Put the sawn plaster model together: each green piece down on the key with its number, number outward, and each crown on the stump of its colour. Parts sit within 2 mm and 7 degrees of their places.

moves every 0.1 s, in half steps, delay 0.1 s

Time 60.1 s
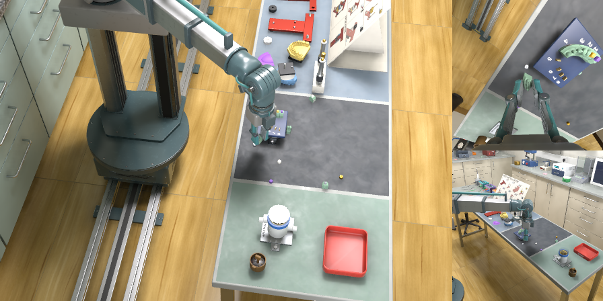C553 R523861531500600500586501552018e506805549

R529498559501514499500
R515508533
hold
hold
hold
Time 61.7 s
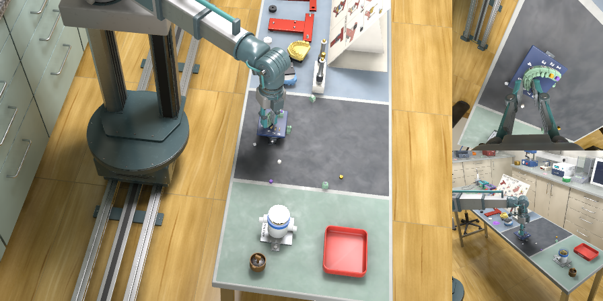C553 R529863544499600499590501544019e511806561

hold
hold
R500506500500500500510
R500506500500500500506
hold
R500500500
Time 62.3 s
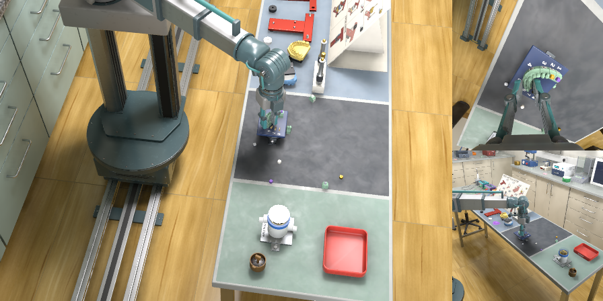C553 R529864544500600499590501544025e511807561

hold
hold
hold
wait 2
R500490500
R503480500501498501500
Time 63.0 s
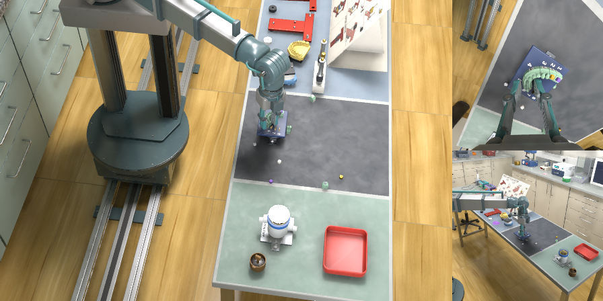C553 R529864544500600499590501544025e511807561

R510464502501488504500
R523456500503474511503
R540470501507454519500
R552492500509438524500
R562518501515430527500
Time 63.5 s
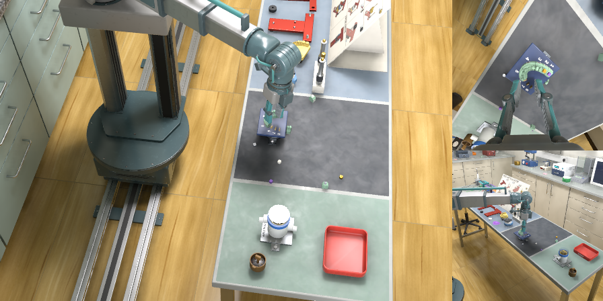C553 R533857544492600501580506560028e517801560

R564534500518426530500
R564542500522428529500
R562544501524430527500
R554544501522440523500
R544542502521450519500
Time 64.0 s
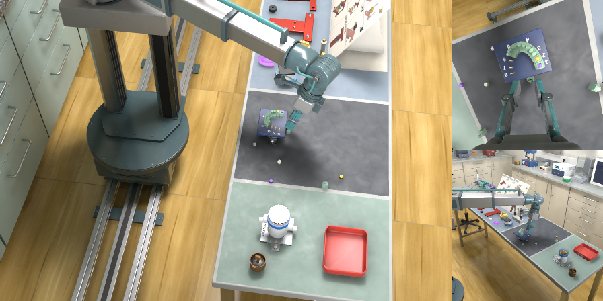C553 R547865544469595505535506594028e542809556

R528534501514468512500
R516524502508482506500
R506512500
hold
hold
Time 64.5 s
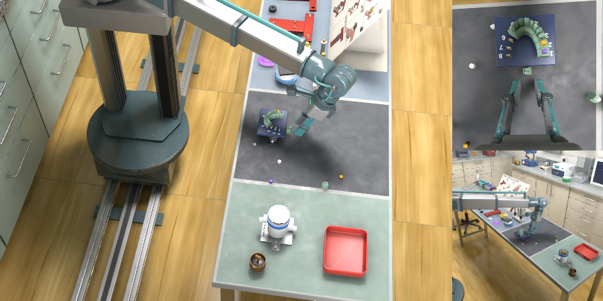C553 R552871544461592506515500599028e554817555

hold
hold
R493504501
R486508503
R473514504
R466516505
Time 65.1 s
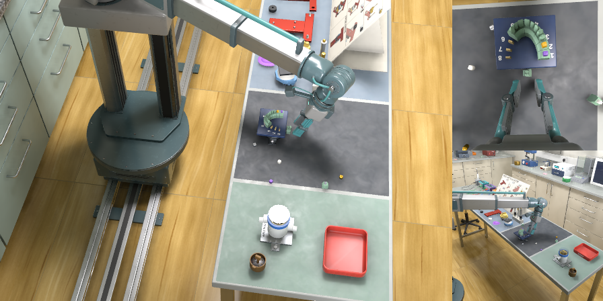C553 R550872544461592506516500599028e552818555

R469514505
R479508504
R489504503
hold
R500500500500500500488
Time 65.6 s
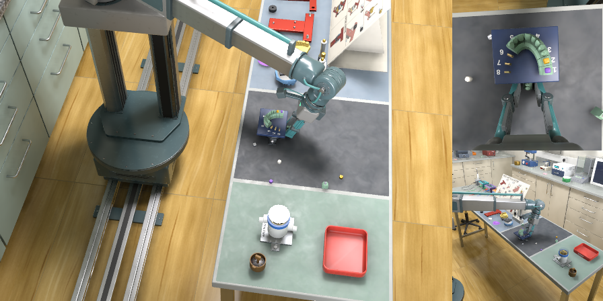C553 R545874545461592506516500599028e547820556

R500500500
hold
R500500500
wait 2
R510498499
R518498496
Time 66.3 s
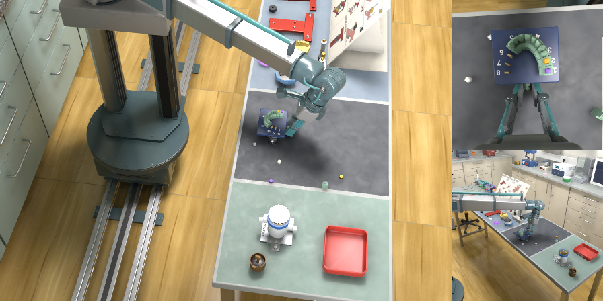C553 R545874545461592506516500599017e547820556

R527498496
R527496496
R520488498
R509478497500496497500
R504466496500476494500
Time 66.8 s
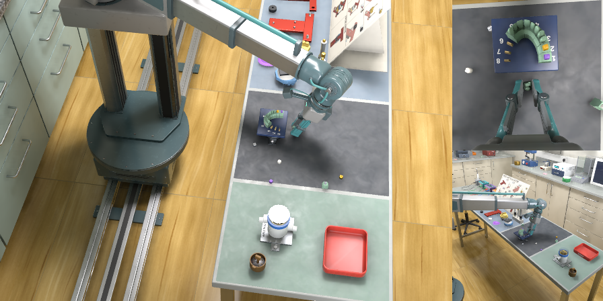C553 R550872544461592506516500599017e552818555

R503462494502452493500
R506474492502430493500
R506490489500418494500
R507504487499412496500
R507512487497410500500
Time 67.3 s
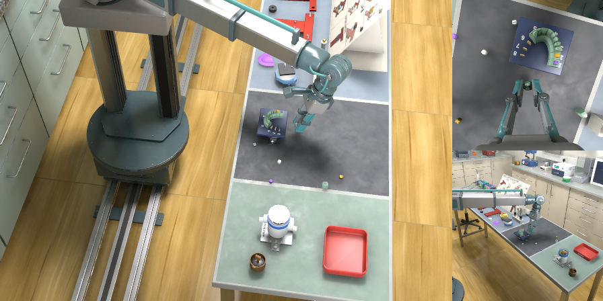C553 R551867543466594493479499598017e550813561

R506518489496414504500
R506520489493422507500
R506520492494444506500
R503520494496468504500
R501520499500486503500
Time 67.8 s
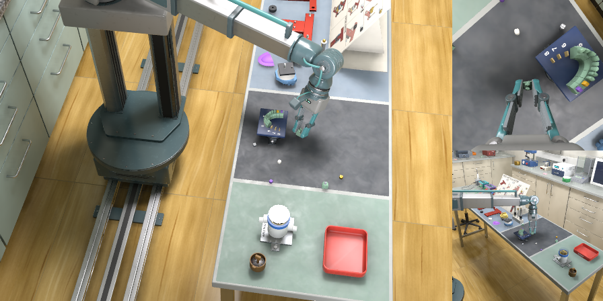C553 R553871540474592472426500568017e546816570

R500518500
R500512500500498500500
R500508500
hold
hold
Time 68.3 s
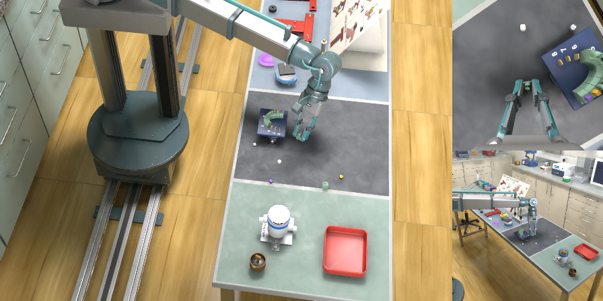C553 R553874540475592469422500563017e546820571

R500502500500500500509
hold
hold
hold
hold
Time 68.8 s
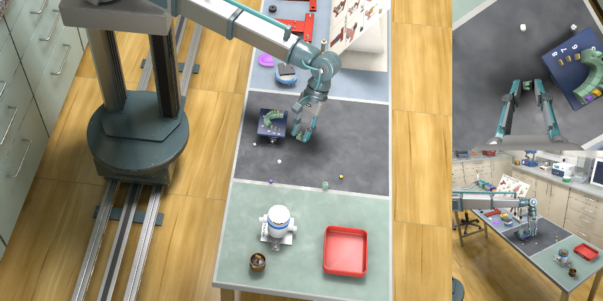C553 R553874540475592469422500562026e546820571

hold
R500490500500502500500
R500480500500508497500
R500468500496530487500
R499464499492556477500
R497468497489578472500
